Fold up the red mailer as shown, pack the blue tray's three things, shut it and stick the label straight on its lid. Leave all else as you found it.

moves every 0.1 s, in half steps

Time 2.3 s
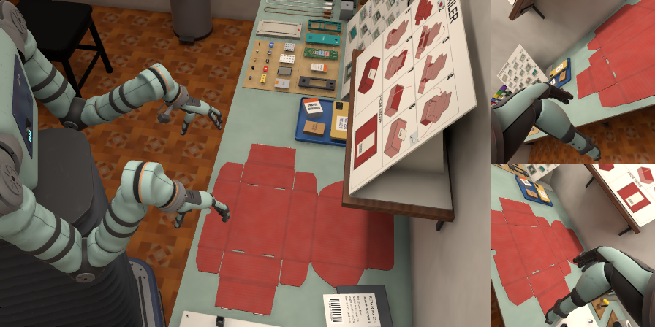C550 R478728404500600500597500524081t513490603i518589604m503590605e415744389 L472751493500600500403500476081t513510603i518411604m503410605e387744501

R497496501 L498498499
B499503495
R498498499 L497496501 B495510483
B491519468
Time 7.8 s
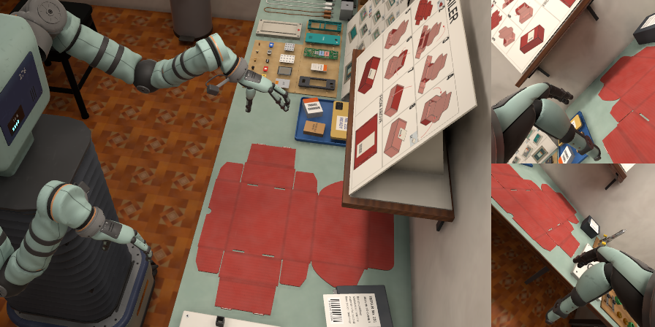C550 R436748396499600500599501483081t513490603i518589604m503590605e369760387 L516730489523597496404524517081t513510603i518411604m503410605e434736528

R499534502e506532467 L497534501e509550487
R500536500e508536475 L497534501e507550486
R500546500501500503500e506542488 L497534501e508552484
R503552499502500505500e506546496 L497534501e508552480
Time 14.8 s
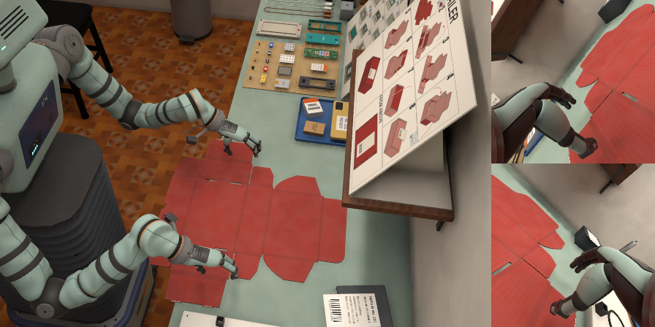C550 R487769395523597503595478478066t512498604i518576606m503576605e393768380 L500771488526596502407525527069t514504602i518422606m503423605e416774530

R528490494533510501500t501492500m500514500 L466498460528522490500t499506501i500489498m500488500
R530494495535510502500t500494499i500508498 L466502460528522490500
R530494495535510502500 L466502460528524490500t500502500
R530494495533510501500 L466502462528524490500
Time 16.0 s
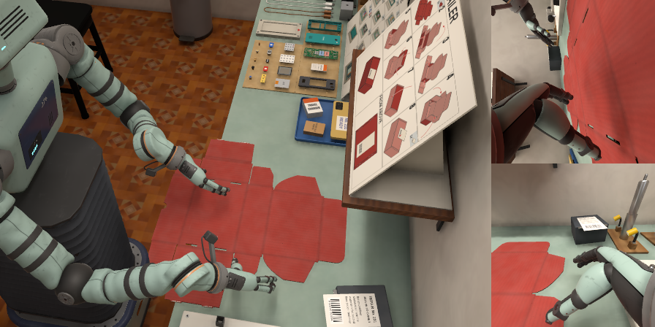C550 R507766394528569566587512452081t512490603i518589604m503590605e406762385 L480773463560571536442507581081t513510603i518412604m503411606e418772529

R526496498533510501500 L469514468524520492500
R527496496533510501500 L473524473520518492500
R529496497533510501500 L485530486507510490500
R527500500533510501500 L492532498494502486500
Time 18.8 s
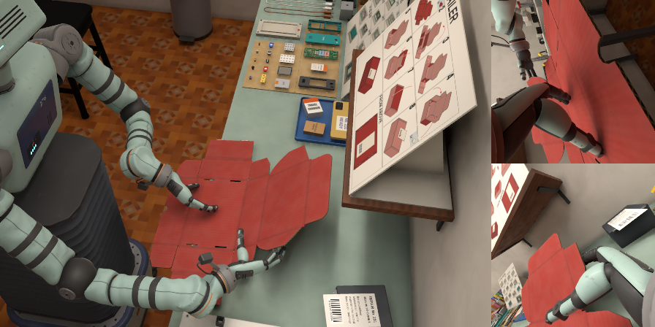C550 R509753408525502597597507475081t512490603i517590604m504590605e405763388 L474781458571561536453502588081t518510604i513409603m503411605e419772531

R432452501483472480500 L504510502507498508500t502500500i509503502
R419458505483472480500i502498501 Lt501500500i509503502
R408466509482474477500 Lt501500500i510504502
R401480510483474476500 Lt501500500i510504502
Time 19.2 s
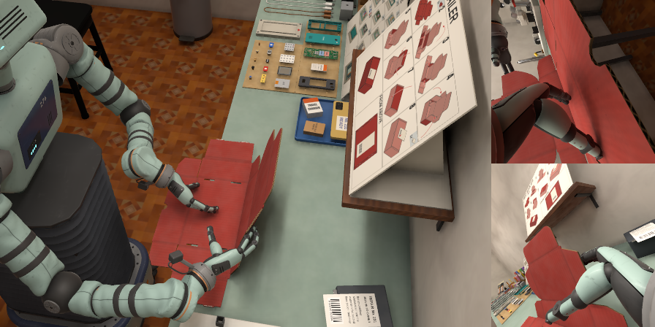C550 R491745408507513599599489494081t512490603i518589604m504590605e397766381 L474781457569561538453499588081t515511603i514410604m503411605e419772530

R396494510484476478500e443524484
R395510511483480480500e437528492 Lt501499500
R399524513485482481500e430528496 Li510504502
R403538513487484482500e427528503 Lt500499500
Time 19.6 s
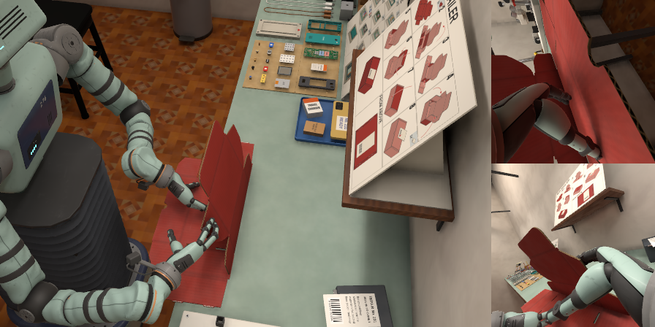C550 R468747411496525597596474511081t512489603i518589604m503591605e383772378 L474781457569561538452499588081t514511603i515410604m503411605e419772530

R409552511487486482500m500499500e426526509 Li510505502
R418566510487486482500e430524518 Li511506502
R433570508488488485500i499500500m500497500e440520521
R459544506491492491500 Lt500499500
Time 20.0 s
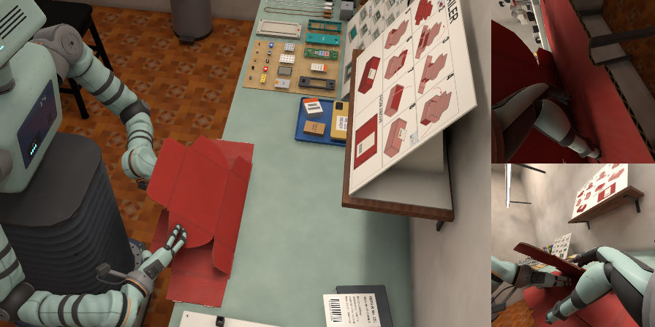C550 R450761412492536593590463522081t512490603i519588605m503592605e367778382 L474781457569561538452500588081t514510603i515409603m503411605e419772530

R490510502i499501500 Li512507503
R528472499505502507500m500495501
R555442497511508514500 Li512508503
R568436495511510517500m500496501 Lt500499500
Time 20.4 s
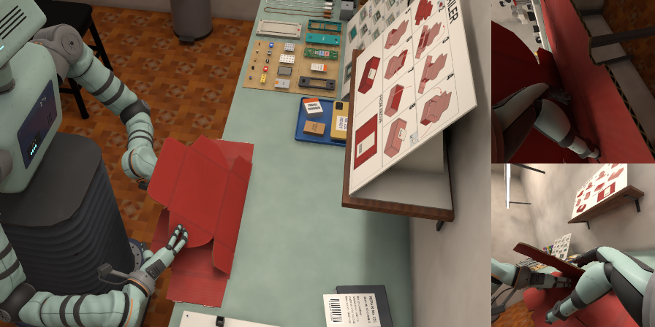C550 R455757412492533594592466520081t512489603i518588605m504589605e371776380 L475781457570561537452500588081t514510603i516410604m503411605e419772530

R575440494511510517500m500498501e571476489 Lt499500500i512508502
R583452491513512518500 Lt499501500
R590460492514514516500 Li513508502
R592472491514516516500m499500500
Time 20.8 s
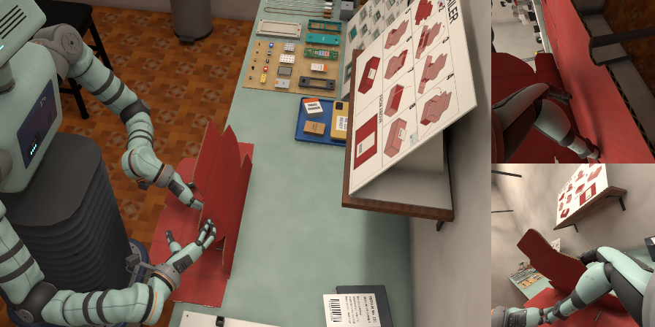C550 R473746410495523597597476510081t512490603i518588605m504588606e386771378 L475780457570561537452501588081t513510603i517410604m503411605e419772530

R594484492515518519500m500501500 Li513509503
R594498492514522521500m500502499
R592510491514524521500e553482527
R584520485517524520500 Li512510503
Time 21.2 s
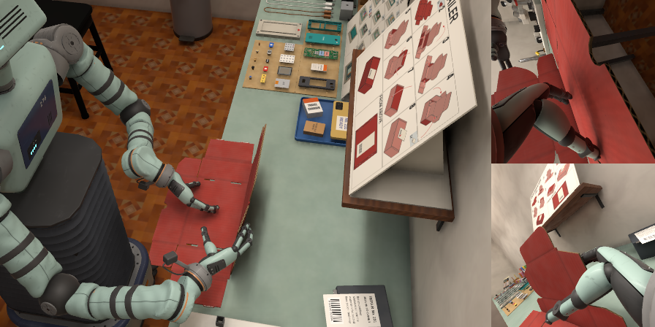C550 R493745408506512599599491495081t512490603i518588605m503589605e399765381 L475780457570561537452501588081t513510603i517410604m503411605e419772531

R574526479515524519500
R546518485510516512500
Li513510503
hold
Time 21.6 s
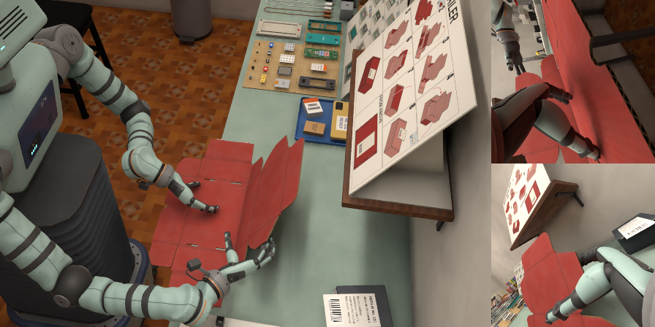C550 R504749405516505599599500484081t512490603i518588605m503589605e404763384 L475780457570561537452501588081t513510603i517411604m503411605e419772530

hold
hold
L499512502508502506500
R499496502
hold
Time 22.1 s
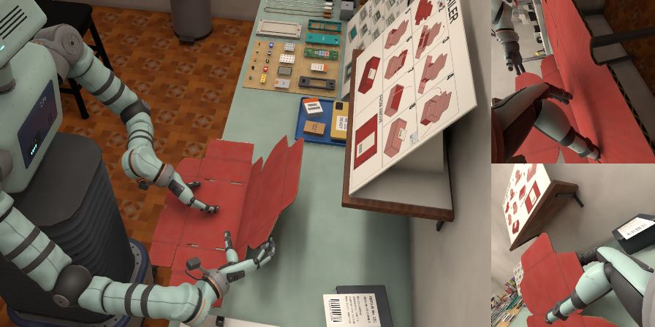C550 R504749405516505599599500484081t512490603i517588605m503589605e404763384 L475780457570561537452501588081t513510603i517411604m503411605e419772530

hold
Li513510503
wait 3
R495496466489498487500
R488494431478496477500 L498508504
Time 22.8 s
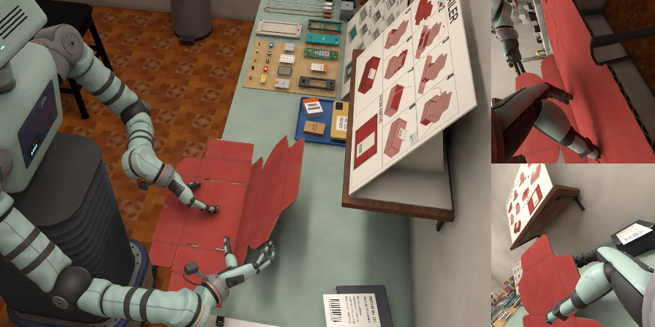C550 R503749400516510598599493485081t512490603i517588605m503589605e404762382 L475780457570561537452501588081t513510603i518412604m503411605e419772530

R485494420475494474500 L501488503507504513500
R484498426475494474500 L505470503503510520500e519488489
R478500451476494472500 L509474500500514527500i510507501e522484491
R468502479476494472500t500508501i500497500m500496500 L512486499497514532500i501499500e522484491
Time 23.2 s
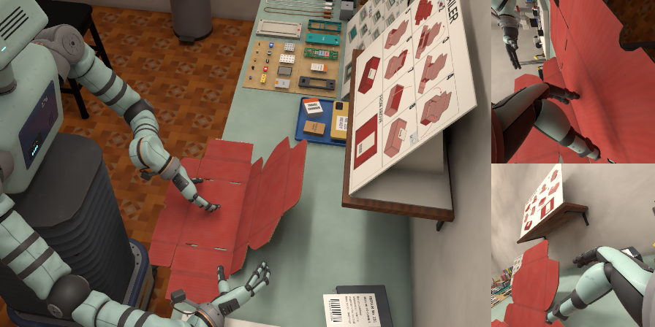C550 R499750386515524596595471492081t512490603i517588605m503589605e405758376 L476777457562572532459495591081t513510603i530422607m503411605e421771529

R460508504475494474500t500513501i500491500m500491500 L511492497495514531500i492491498
R458510516475494474500t500516501i500489500m500487500 L511494497493516530500i489489497
R458512521477494475500t500513500i500491499m500487500 L511494497491516531500i491492498
R457512523477494475500t500512500i500491499m500488500 L513496497491516531500
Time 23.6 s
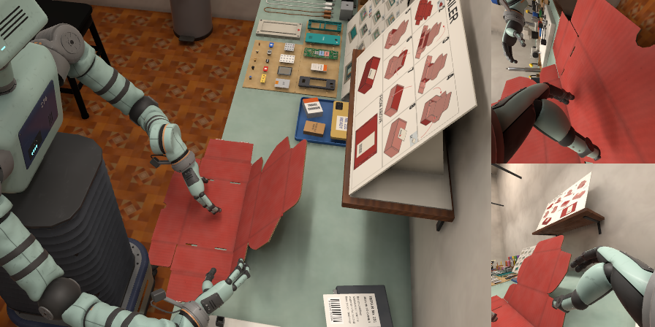C550 R490753389518539590588452503056t513507604i517575605m504575605e399763377 L479776455546586521472492596081t513510603i519413605m503411605e426767528

R457512523476494472500t500507500i500489500m500489500 L513496496493514530500
R457512523476494472500t500505500i500494500m500495500 L512496495493514530500
R456514525477494475500t500501500i500499500 L512496495492516529500
R452514527477492475500t501509499i500496500m500499500e470526523 L513496497491516531500
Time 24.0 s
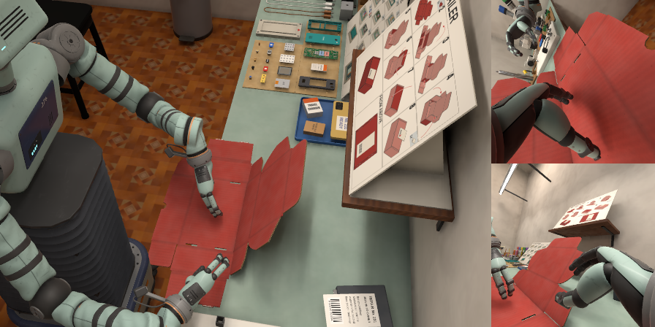C550 R481757393524551583576437517043t513513604i517568605m504568605e391769380 L481776453527596512485492599081t513510603i518411604m503411605e432763527

R446512531477492475500t500501500i500498500m500498500 L513498497491514531500
R445512532478494473500t500506500i500494500m500497500 L513498496492514529500
R442512533476494472500t500497500i501500500m500498500 L512496495492514529500
R441512535475492474500t500497500 L512498495492514529500
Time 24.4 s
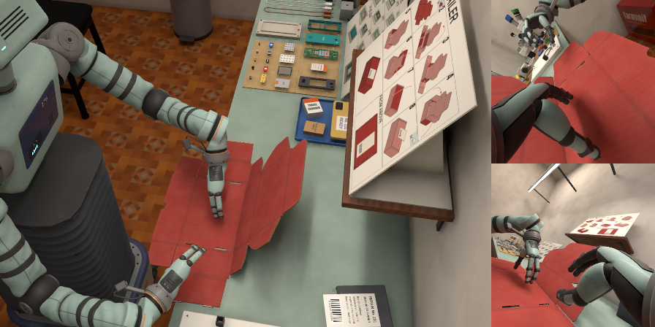C550 R469760400532560573561427532036t513516604i518564605m504565605e381776385 L484777452505600504498496600081t513510603i518411604m503411605e437757525

R441512537477492475500i500502500 L512504495492514529500
R439512536477492475500 L512512495493514526500
R439514536475492474500e443514515 L505522498496508516500
R441514537478494473500e436510506 L500530500
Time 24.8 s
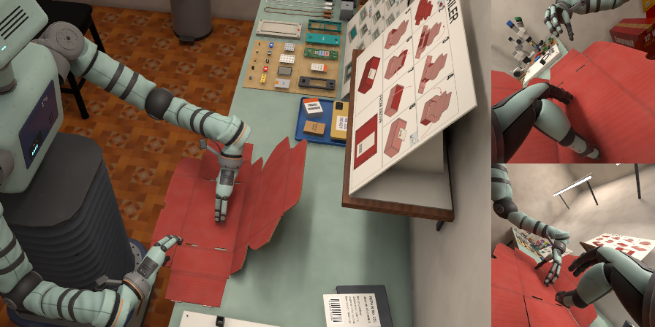C550 R456764407542565563544424549040t513513604i518565605m504565605e369780390 L485780450489599500506501600081t513510603i518411604m504411605e441753520

R439512536478494473500e436508503 L497520501
R441514535477492475500e436506503
R446518535477492475500e436502506 Lm500500501
R448520536477492475500e436500510 L499514502
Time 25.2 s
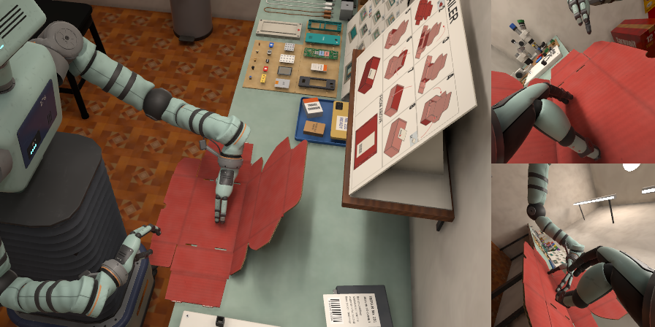C550 R444767415553566553526428564040t513513604i517565605m504565605e354781392 L485780450489599497506503600081t513511603i518411604m504410604e440753520

R454528541477494475500e437498513 Lm500500502
R463540551477494475500e442496513
R479554559477492475500e453494512
R492566563479494476500e469494509 Lm500500502
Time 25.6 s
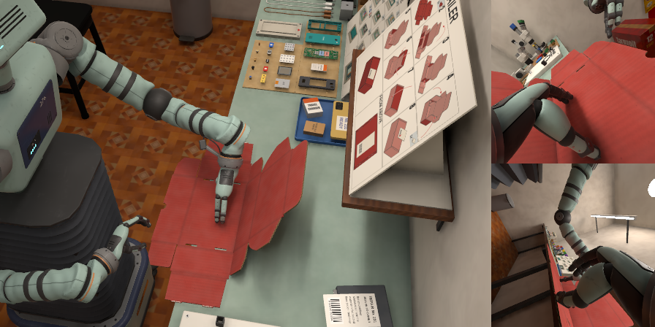C550 R438778426563563544509437577040t513513604i517565605m504565605e341781396 L485780451490599497506503600081t513510603i518411604m504410605e440753520

R503572564480494478500e480496503
R508574563481494479500e494500504
R518568557484496483500e509504505
R525562547485498486500e523506503 Lt500500499
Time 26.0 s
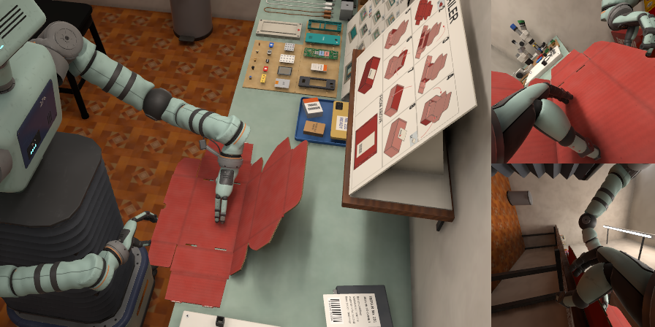C550 R441794440571559538498447585040t513513604i517565605m504565605e340780397 L485780451490599497506504600081t513510603i518411604m504410605e440754520

R539540525491498491500e540504483 Lm499501502
R548520502e552504473
R532506494498500499500e536502483 Lt500498500
R512498495 Lt501497501
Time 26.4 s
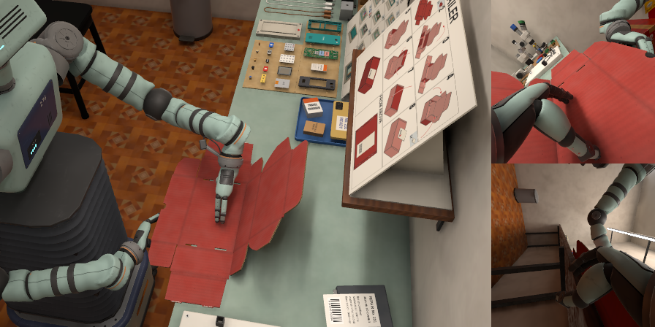C550 R448798441573558537496450586040t513513604i517565605m504565605e348781394 L485780451490599497506504600081t513510602i518411604m504410605e440754520

Lt501495502
Lt501494502m499502502
hold
L497516501506500501500
Lt501496501
R501500498 Lt500497500
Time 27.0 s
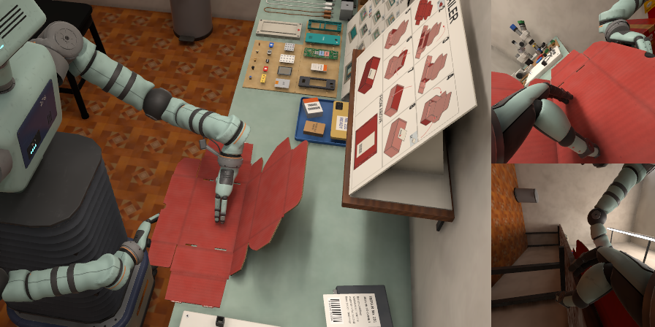C550 R448798441573558537496450586040t513513604i517565605m504565605e348781394 L485780451490599497506504600081t513508603i518411604m503409606e440753520

hold
Lm499503501
L498516499
hold
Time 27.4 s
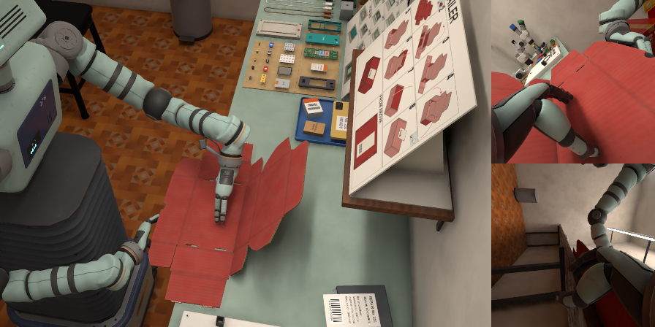C550 R448798441573558537496450586040t513513604i517565605m504565605e348781394 L485780451490599497506503600081t513508603i518411604m503409605e440753520

R498496499 Lm499504502
R494476499
R488452501501500503500
R491440500500498504500
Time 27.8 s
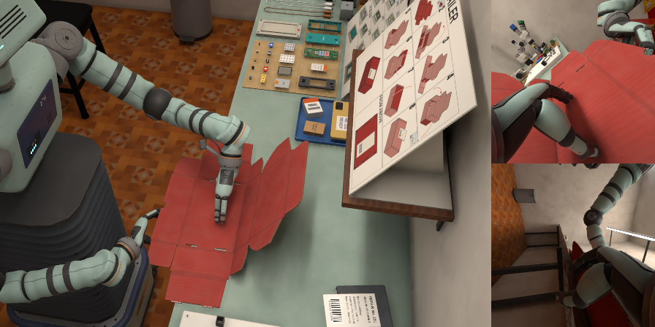C550 R447791441572559537497450586039t513513604i517565605m504564605e347781392 L485780451490599497506503600081t513508603i518411604m503409605e440753520

R498436499500498504500m500501500
R510436498499498506500e531496475
R521436498499498511500m499502500e550494472 Lm499504501
R532440494497496514500e571490462
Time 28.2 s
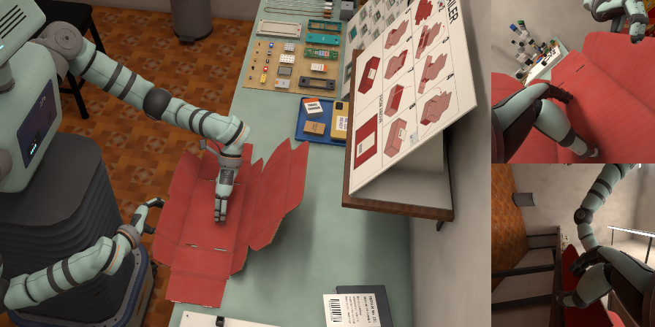C550 R449778440567564537498451587039t513513604i517565605m505564605e354779385 L485780451490599497506503600081t513508603i518411604m503410605e440753520

R543448491497496519500m498503501e584484460 Lm499505501
R549460492497502523500
R551470493495510527500m498504501
R546480494493518528500
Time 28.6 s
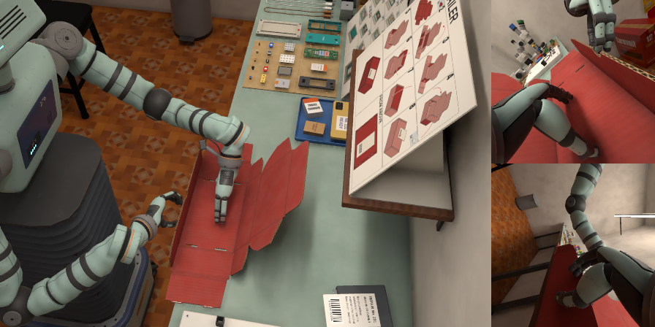C550 R459771438556576533509455589040t513513604i517565605m504565605e372775378 L485780450490599498506503600081t513509603i518411604m503410605e440753520

R538490497489522526500m498503500 Lm500505502
R533496497484520523500
R533502497477516522500m498502500
R533506497473510522500e567472501 Lm500505503
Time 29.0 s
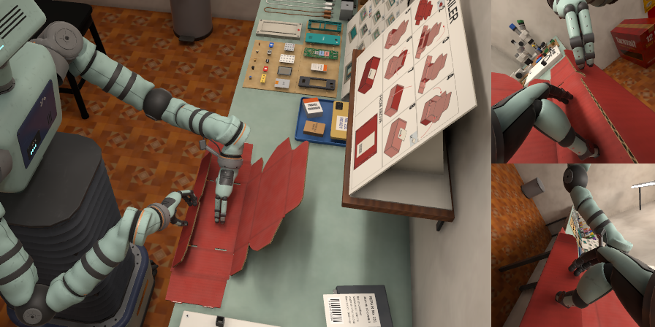C550 R466771437544588514528471592041t513513604i517565605m503567605e385770376 L485780450490599498506503600081t513508603i518411604m503410605e440753520

R533510497470504518500m499500500
R523510498478502511500
Rm499500501 Lm500506502
R494502495507500495500
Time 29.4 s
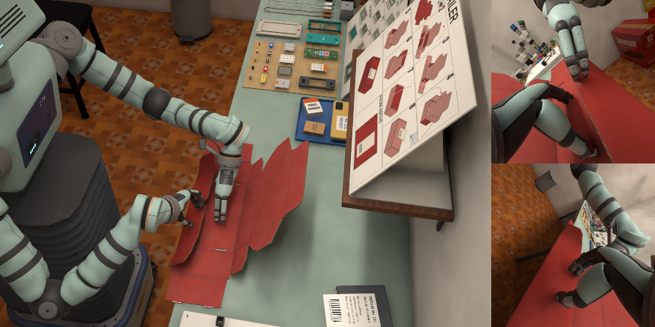C550 R469772437539592504530483594040t513513604i517565605m503566605e394766376 L485780451490599497506504600081t513508603i518411604m503409605e440753520

R479498496523496487500
R469498500528494481500m499500501
R466498500527492478500m500499501 Lm500506502
R468500501523486478500
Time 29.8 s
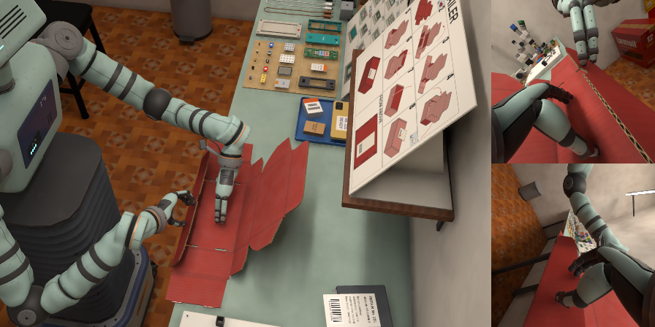C550 R463770438551583524520462590041t513513604i517565605m502567606e381772376 L485780450490599497506504600081t513508603i518411604m503410605e440753520

R467504503517480475500m501498500e444520507
R457510505512480472500e433522513
R444514507510488471500
R457498500511502488500
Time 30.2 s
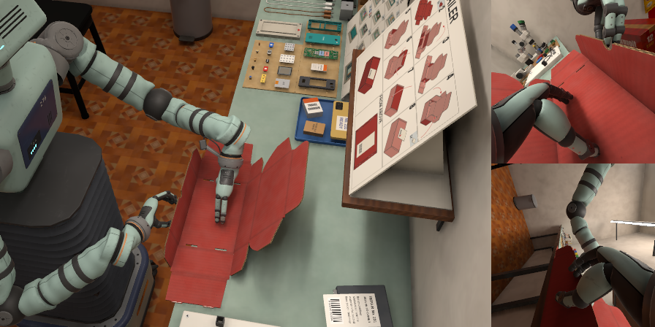C550 R453772439563569537502451587040t513513604i517565605m503565606e366776378 L485780450490599497506504600081t513508603i518411604m503410605e440753520

R481478488515516510500m501500499
R498466483519522521500 Lm501507501
R500464482520524522500
R500464482520524522500 Lt501498500
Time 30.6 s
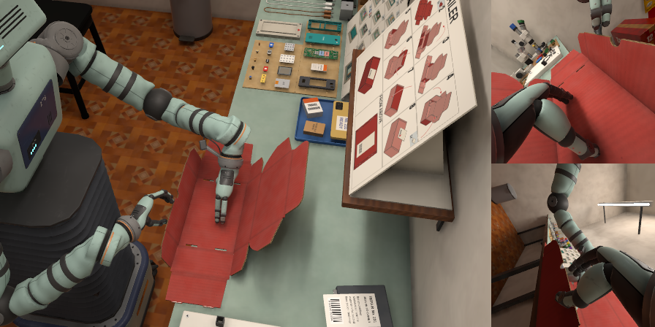C550 R452765435559572537524442578040t513513604i517565605m504565605e361777379 L485780450490599497506503600081t513508603i518411604m504410605e440753520

R501466480519524523500e500504509
R508476475518524523500
R520486470519524521500
R526492466519524521500 Lt500498501
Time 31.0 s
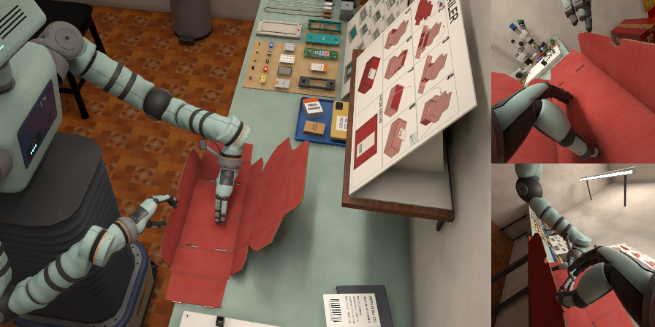C550 R454761430552577537547437562040t513513604i517565605m504565605e362777380 L485780450490599498506503600081t513508602i518411604m504410605e440753520

R529496465518524523500 Lm500507503
R532498465518524523500
R532498465519524521500
R530500464519524521500t498500500e519504512
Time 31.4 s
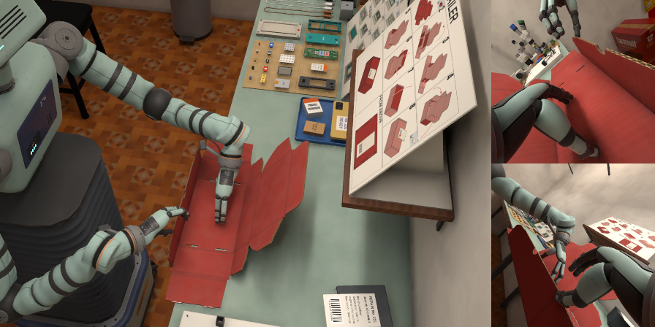C550 R461760422546579540567440543040t514513604i517565605m504565605e365777380 L485780450490599497506504600081t513508603i518411604m503410605e440753520

R531498462519524521500e520502513
R533498463518526523500
R533498463518526523500
R531500462519524521500t497501500
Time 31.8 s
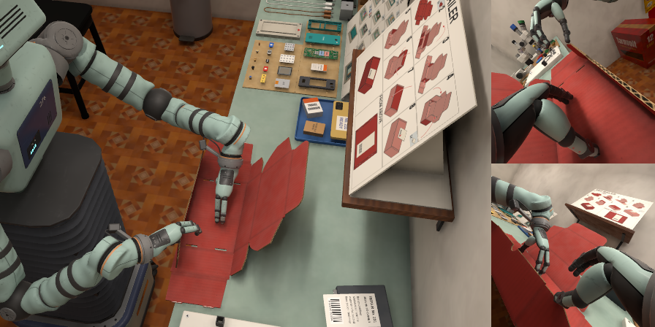C550 R467760413540581544583448521042t514511604i517565605m504565605e370777382 L485780450490599497506504600081t513508603i518411604m503410605e440753520

R533500463519524521500 Lt500498500
R532498465519524521500t499501500
R530498464518524523500
R530498464518524523500t501500500
